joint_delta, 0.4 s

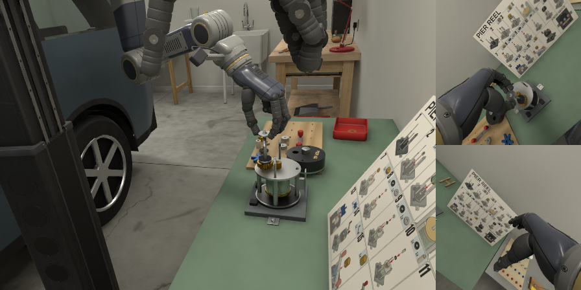R joints 92 49 -53 120 60 -100 1, 369 -393 1248, 0 0 -100, 100 0 0, 96, tips 15 -12 123, 21 106 124, 4 106 125, -13 107 122, -28 104 102. L joints 25 6 -63 102 -3 -67 13, 413 -14 1027, 2 -1 -100, -89 45 -2, 21, tips 14 -29 124, 23 -66 125, 6 -65 126, -10 -41 62, -21 -40 55. Torso joints 817. Base. Camera 387 -644 1288, -11 90 -42, 99 8 -8

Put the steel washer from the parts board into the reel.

L512468508459486558476485t500496499i500502500m500503499r500500500l500500500 B500500500
